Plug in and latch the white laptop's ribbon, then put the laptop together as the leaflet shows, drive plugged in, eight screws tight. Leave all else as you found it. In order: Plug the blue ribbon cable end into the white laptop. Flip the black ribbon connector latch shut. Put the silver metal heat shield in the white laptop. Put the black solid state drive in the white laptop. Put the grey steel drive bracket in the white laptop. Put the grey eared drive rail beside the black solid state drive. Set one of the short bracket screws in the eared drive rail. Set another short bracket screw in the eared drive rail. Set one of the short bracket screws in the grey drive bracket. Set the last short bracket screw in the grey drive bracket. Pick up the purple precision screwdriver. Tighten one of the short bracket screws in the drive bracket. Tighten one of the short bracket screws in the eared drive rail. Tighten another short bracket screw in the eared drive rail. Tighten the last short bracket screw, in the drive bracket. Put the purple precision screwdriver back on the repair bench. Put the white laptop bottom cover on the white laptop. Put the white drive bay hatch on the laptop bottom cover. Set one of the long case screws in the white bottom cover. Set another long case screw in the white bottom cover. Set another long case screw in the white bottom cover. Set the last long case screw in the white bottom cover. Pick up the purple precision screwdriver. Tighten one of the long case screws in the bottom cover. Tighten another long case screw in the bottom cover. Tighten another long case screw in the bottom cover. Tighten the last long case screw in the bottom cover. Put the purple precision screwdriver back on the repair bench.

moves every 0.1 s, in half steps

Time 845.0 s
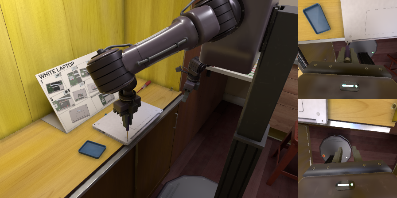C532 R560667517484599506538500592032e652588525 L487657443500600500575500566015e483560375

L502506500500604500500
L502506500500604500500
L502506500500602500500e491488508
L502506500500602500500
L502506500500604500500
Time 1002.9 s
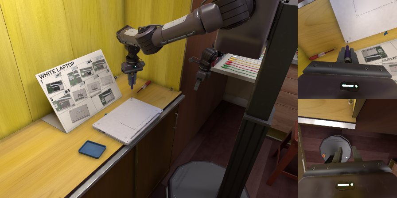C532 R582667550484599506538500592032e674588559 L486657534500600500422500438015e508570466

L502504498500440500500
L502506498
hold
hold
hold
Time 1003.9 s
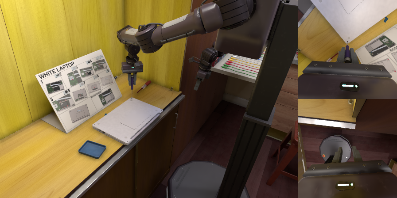C532 R582667550484598506538500592032e674588559 L487657534500600500401500485015e507569466

L500504498500604500500
L500504498500604500500e493478506
L501504496502604500500
L501504496502604500500
L502504498502604500500
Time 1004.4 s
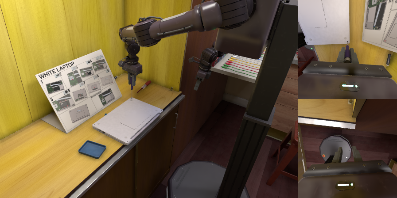C532 R582668550484598506538500592032e674588559 L486657534501600500430501572015e505563467

L502504498500604502500
L502504498500604502500
L500504498500604500500
L500504498502604500500
L500504498502604500500e496474511
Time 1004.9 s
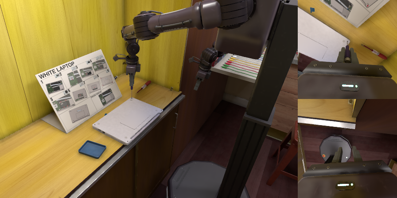C532 R582667550484598506538500592032e674588559 L486657534500600500518500598015e504558469

L500504498502604500500
L502504498500604500500
L502504498500604502500
L502504498502604502500
L500504498502604500500
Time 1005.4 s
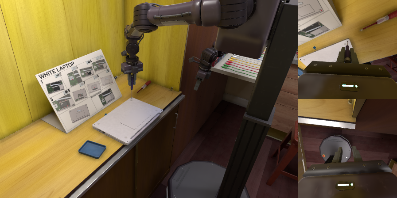C532 R582667550484598506538500592032e674588559 L486657534500600500591500542015e503551472

L500504498500604500500
L502504498500606500500
L502504498502606500500
L502504498502598500500
L502498498500562500500e503494503
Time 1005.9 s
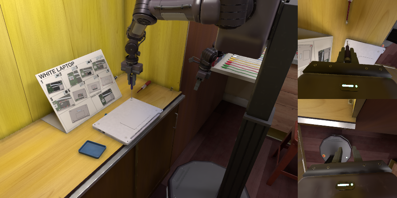C532 R582667550484598506538500592032e674588559 L486657534500600500589500454015e503545476

L502494498500516500500
L499494496500462500500
L499496496500420502500
L501498494500402500500
L501498496500400500500
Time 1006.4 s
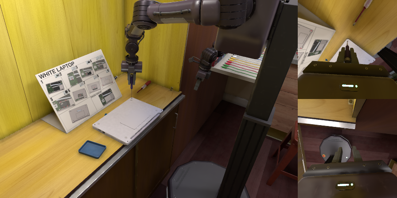C532 R582667550484599506538500592032e674588559 L486657534500600500600500509015e502548473

L503500495500400500500e502520491
L501500496500400500500
L502498498500400500500
L503500497500400500500
L502500498500398502500
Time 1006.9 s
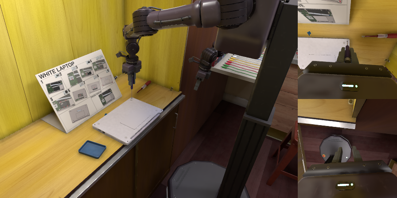C532 R582667550484599506538500592032e674588559 L486657534501600500559500581015e503555470

L501498496500398502500
L501498496500400500500
L502500498500400500500
L502500500500400500500
L503498497500398500500
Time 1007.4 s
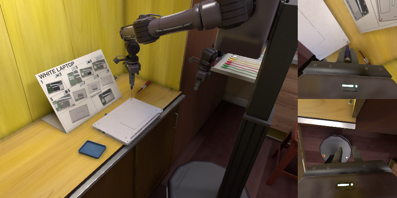C532 R582667550484599506538500592032e674588559 L486657534500600500459500591015e504561468

L503498497500398500500
L502500498500400500500
L502500498500400500500e507512503
L502498498500400500500
L502498500500400500500
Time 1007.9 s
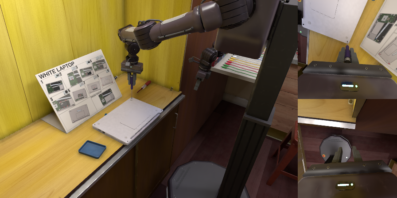C532 R582667550484599506538500592032e674588559 L486657534500600500402500519015e506566467

L502500500500398500500
L502498498500398500500
L502498498500400502500
L502500498500400502500
L502500498500406500500
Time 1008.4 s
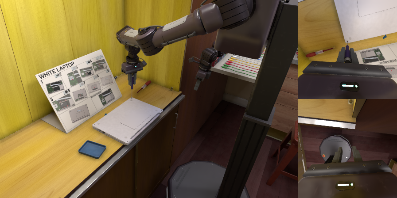C532 R582667550484599506538500592032e674588559 L487657534500600500428500431015e508571466

L501502496500440500500
L500504498
hold
L502504498502500500500
hold
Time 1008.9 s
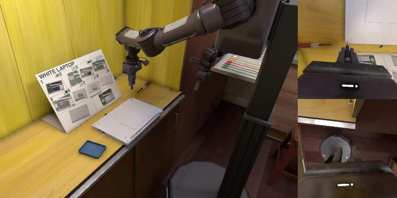C532 R582667550484599506538500592032e674588559 L487657534500600500441500419015e509572466

hold
hold
L502504498500548500500
L502504498500594500500
L502504498502612500500
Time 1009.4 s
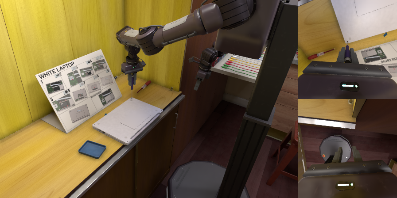C532 R582667550484598506538500592032e674588559 L487657534500600500413500451015e508571467

L502504498502612500500
L502504498500614500500e490474508
L502504498500614500500
L502504498500614500500
L502504498502614500500
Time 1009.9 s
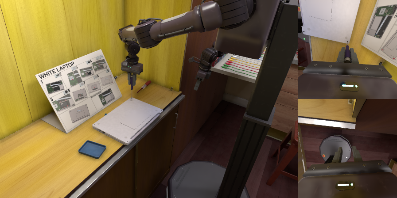C532 R582668550484598506538500592032e674588559 L486657534500600499414501552015e506565468

L502504498502614500500
L502504498502612500500
L502504498500612500500
L502504498500614500500
L501504496502614500500
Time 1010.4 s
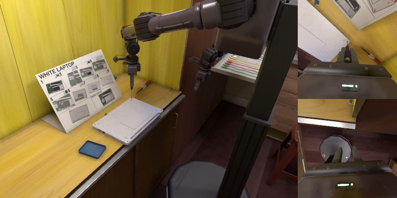C532 R582667550484599506538500592032e674588559 L486657534500600499501501600015e504559469

L501504496502614500500
L501504496500614500500
L501502496500606500500
L501496496500568500500
L501490496500520500500
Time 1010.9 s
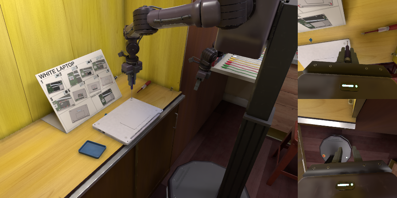C532 R582668550484599506538500592032e674588559 L486657534500600500573500568015e503554471

L501488496500460500500e499498496
L501490496500414500500e501508494
L502492498500396500500
L502492498500400500500
L502494498500438500500
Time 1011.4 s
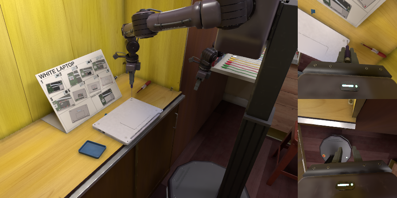C532 R582667550484599506538500592032e674588559 L486655534501600500505500600015e502556468

L501498496500478500500
hold
hold
hold
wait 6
L503508497
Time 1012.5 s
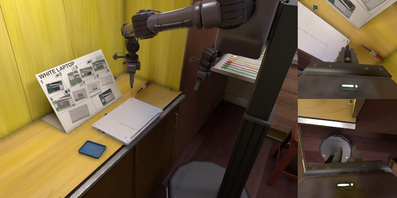C532 R582667550484599506538500592032e674588559 L486655534500600500502500600015e502557468

L503516497
L503516497
L502510498
L502506498
hold
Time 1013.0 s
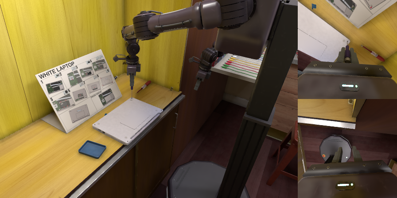C532 R582667550484598506538500592032e674588559 L487657534500600500501500600015e503558469

hold
L502506498502544500500
L502506498502590500500
L502506498500608500500
L502506498500602500500
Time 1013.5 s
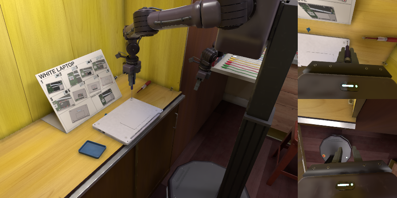C532 R582667550484598506538500592032e674588559 L487657534500600500552500586015e503555470

L502506498500566500500
L501504496
L501492496
L501482496
L502482498
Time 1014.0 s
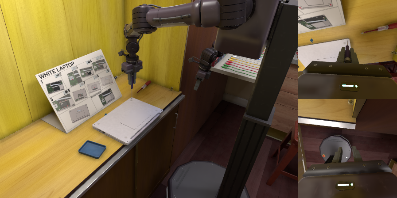C532 R582668550484599506538500592032e674588559 L486655534500600500574500567015e502552470

hold
hold
L502498498
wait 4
L501498496
hold
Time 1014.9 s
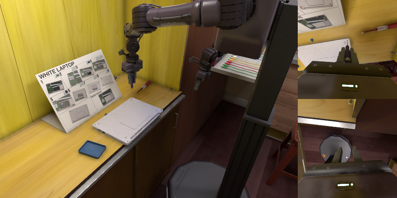C532 R582667550484599506538500592032e674588559 L487655534500600500574500567015e502552470

hold
hold
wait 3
L509486492502490500500
L519476486502476500500
L541478471500452500500
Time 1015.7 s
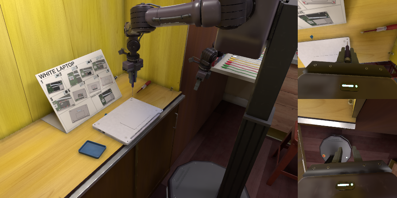C532 R582668550484599506538500592032e674588559 L488653533500600500568499574015e500551467

L561488458498428500500e488510452
L568494455500412500500e490518453
L565496460500406500500
L561500460500402500500e496518464
L558500463500402500500e498510470
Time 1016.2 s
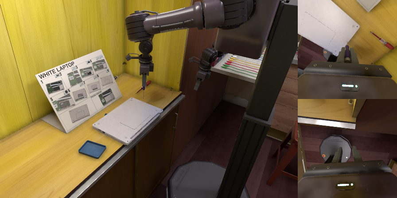C532 R582667550484599506538500592032e674588559 L505651522500600500494500600015e497555454

L559498461500402498500e495498477
L561498460500404498500e496498480
L563500460500406500500e498502482
L565500458500408500500e501506484
L559504461500422498500e500502490
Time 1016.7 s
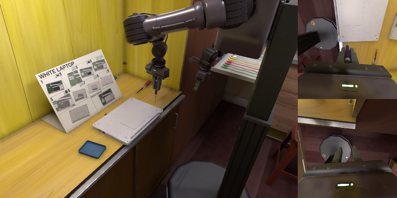C532 R582667550484599506538500592032e674588559 L522651512499600500418499558015e497556447

L552512466500440498500e501506494
L532516479500460500500
L516518488500478500500
L503510497
L502504498
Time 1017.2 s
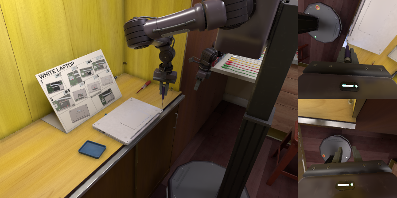C532 R582667550484599506538500592032e674588559 L529655507500600500404500528015e497558446

L502500498500500500500
hold
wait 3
L500498500
L500498502
hold
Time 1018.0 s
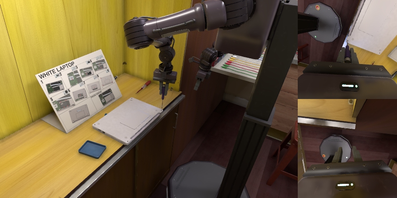C532 R582667550484599506538500592032e674588559 L529655507500600500404500528015e497558446

hold
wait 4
L499506496
L499514494
L499514494
L500508498
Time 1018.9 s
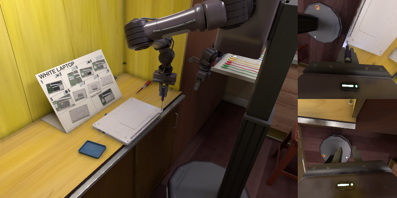C532 R582667550484599506538500592032e674588559 L529657507500600500404500528015e498559446

hold
L502504498
hold
hold
L502504498500542500500
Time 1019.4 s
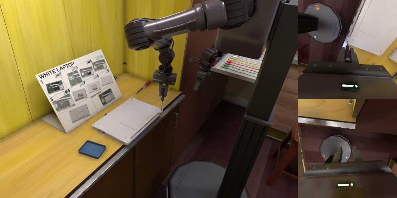C532 R582668550484599506538500592032e674588559 L529657507500600500405500531015e498559446

L502504498500584500500
L502504498500602500500e493474516
L502504498500602500500
L502504498500602500500
L502504498500604500500
